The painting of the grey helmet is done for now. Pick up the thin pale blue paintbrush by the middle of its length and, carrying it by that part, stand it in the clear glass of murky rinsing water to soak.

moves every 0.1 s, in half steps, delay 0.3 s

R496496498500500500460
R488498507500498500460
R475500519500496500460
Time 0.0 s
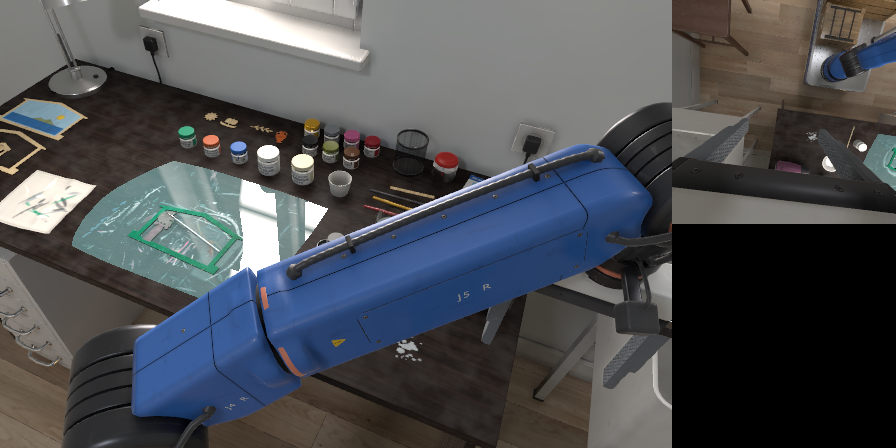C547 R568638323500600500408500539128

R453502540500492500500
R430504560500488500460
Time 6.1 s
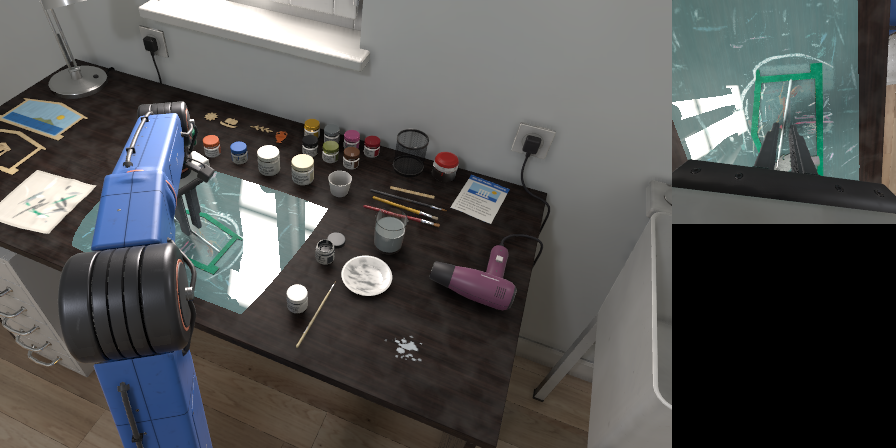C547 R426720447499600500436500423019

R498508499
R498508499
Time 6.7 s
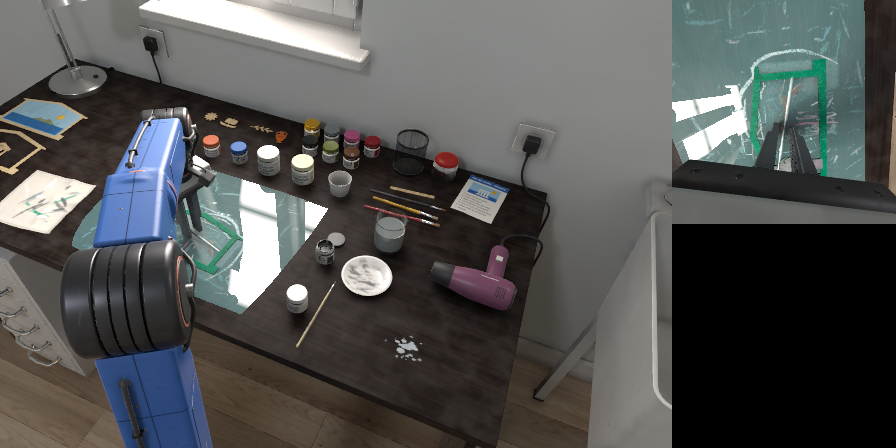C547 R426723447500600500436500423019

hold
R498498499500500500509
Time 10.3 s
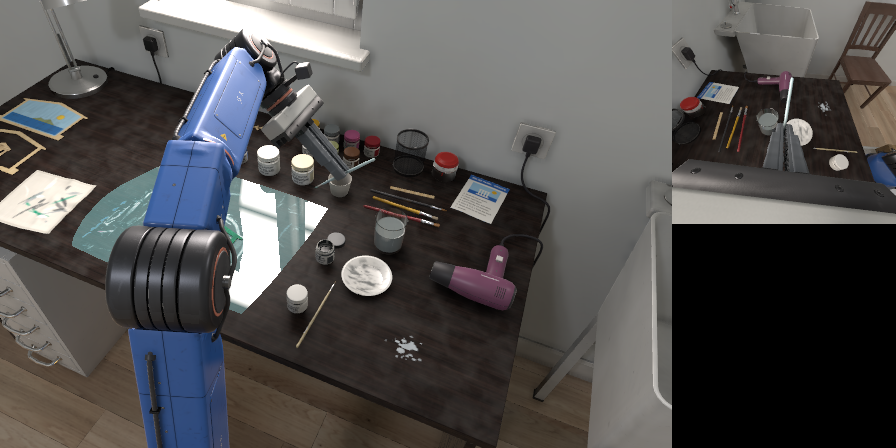C547 R517670440569565469457503410004

R602512490488494479500
R590518492491494482500
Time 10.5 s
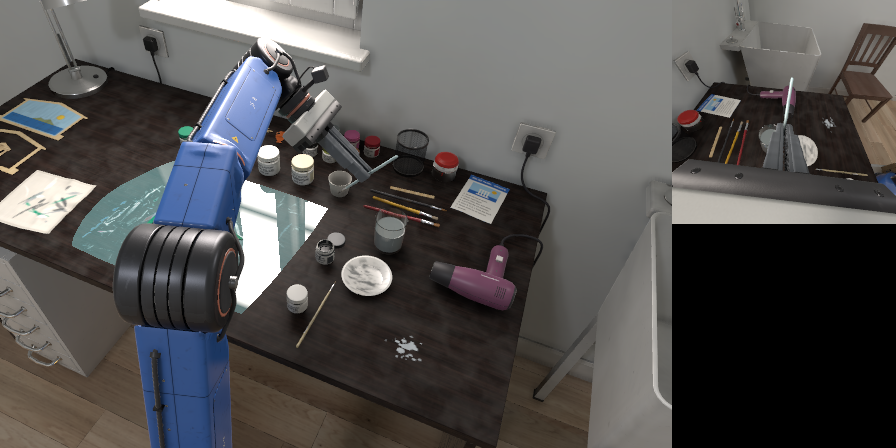C547 R528671439575558468459502409004

R565516493494494489500
R540512495
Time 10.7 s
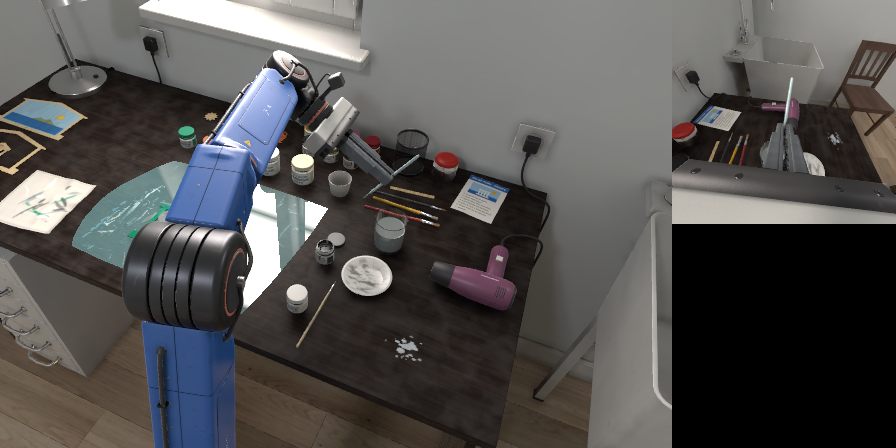C547 R539672438579551466461501408004

R517504497499498497500
hold
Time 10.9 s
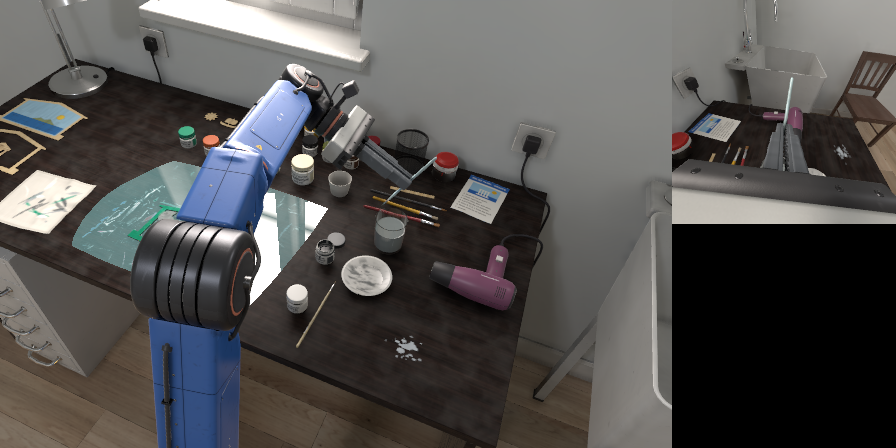C547 R547675438582547467462500407004

hold
hold
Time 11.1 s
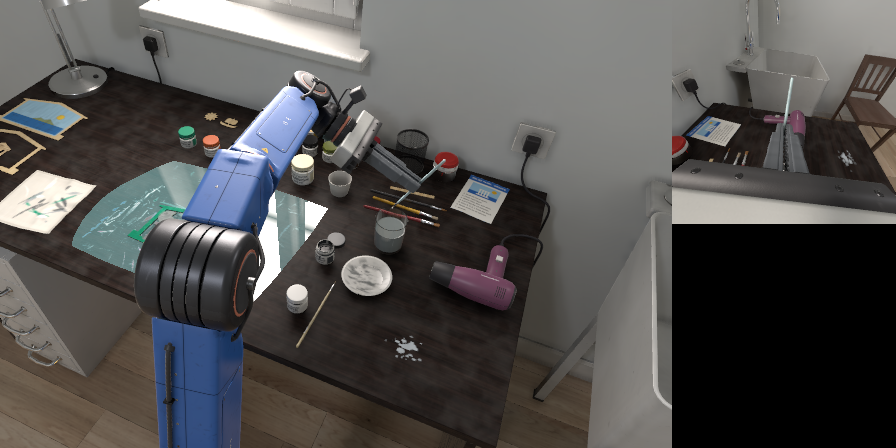C547 R549675438582546467463500407004

hold
hold
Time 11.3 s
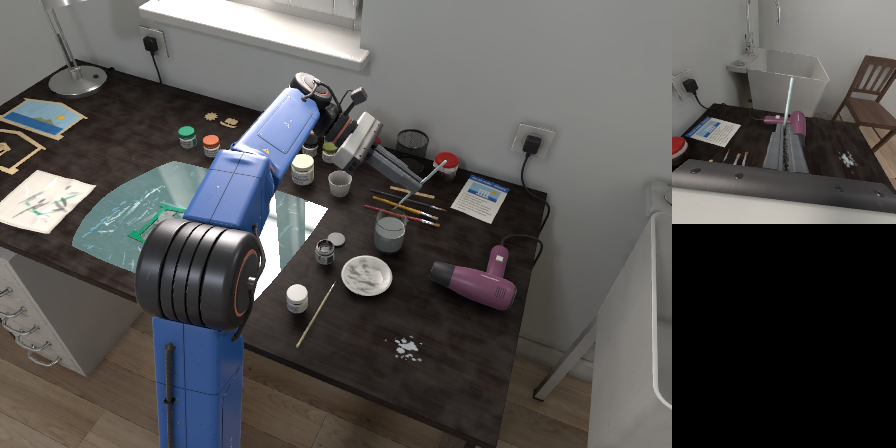C547 R549676438583546467463500407004

hold
R497496501
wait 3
R496510498
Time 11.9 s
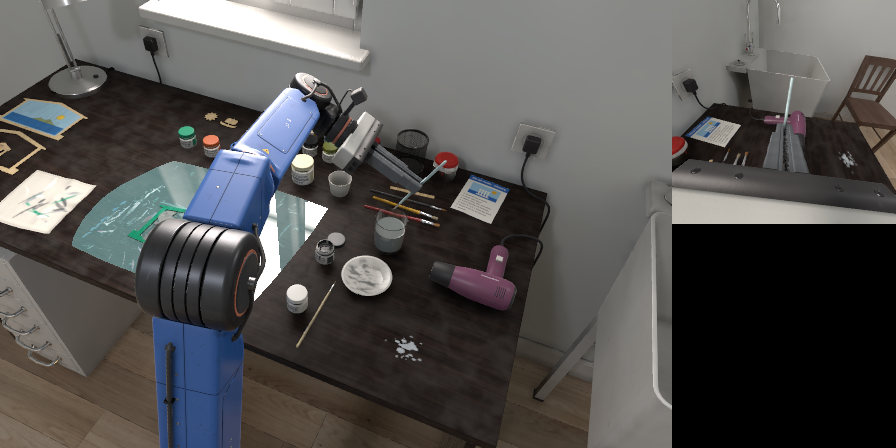C547 R549676438583546467463500407004

R496528500
R493548501
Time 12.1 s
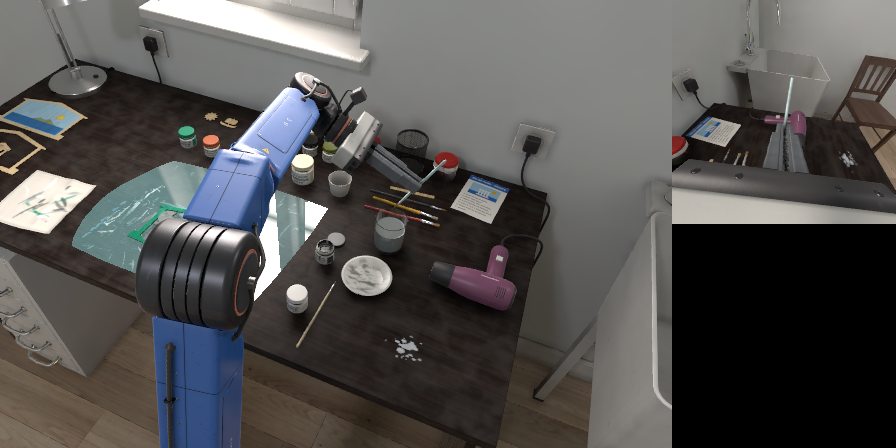C547 R549676438583546467463500407004

R490558502
R488564503
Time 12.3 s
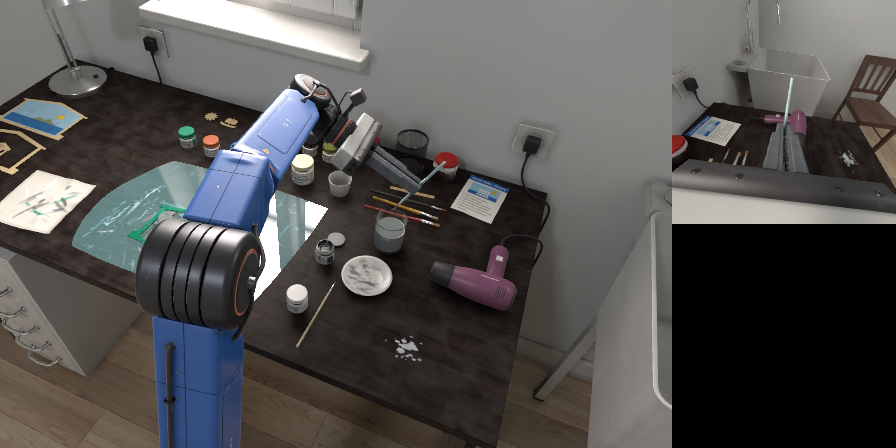C547 R549679438583546467463500407004

R487560505
R487552505
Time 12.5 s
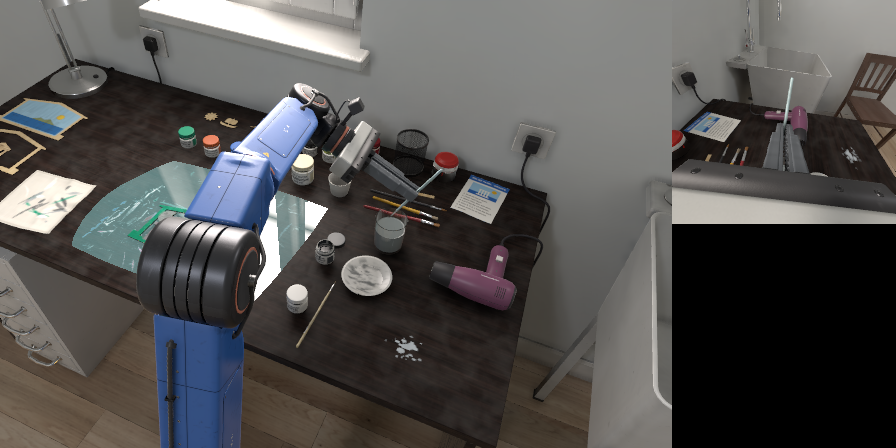C547 R548683438583546467463500407004

R488540503
R491526500
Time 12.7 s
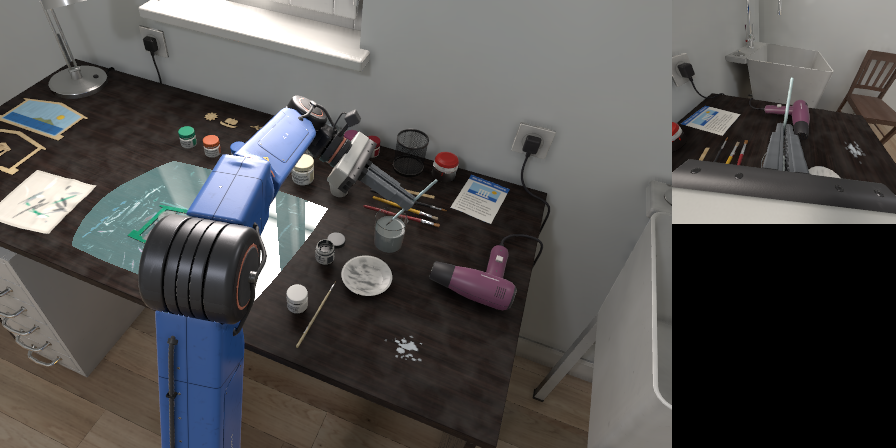C547 R547690439583545467463500407004

R496514500
R497504501
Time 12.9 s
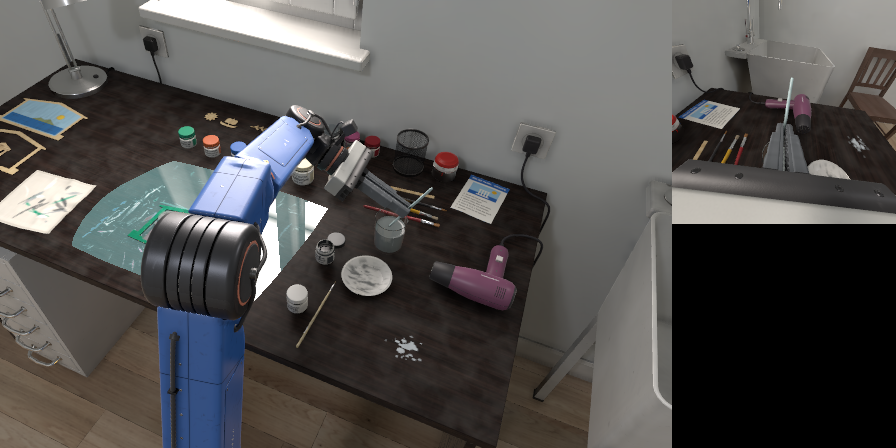C547 R545697439583546467463500407004

hold
R498496499
